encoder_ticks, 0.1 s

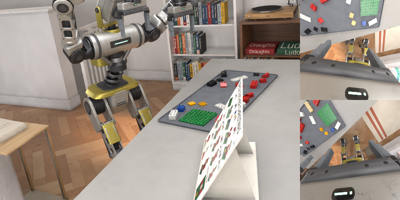R joints 151 14 -121 75 -32 99 -131, 396 -76 428, 0 0 -100, 0 -100 0, 110. L joints 151 45 -118 106 133 -98 53, 349 203 359, 0 0 -100, 0 -100 0, 110. Torso joints 352. Base. Camera 1646 -817 717, -79 48 -38, 56 82 -13
3766,2211,670,2905,1681,3170,552,110,3763,2563,703,3253,3562,936,2652,110,352,0,0,2048

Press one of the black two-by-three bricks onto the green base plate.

3766,2210,670,2904,1682,3170,553,110,3764,2565,703,3255,3562,936,2652,110,352,42,2,2118
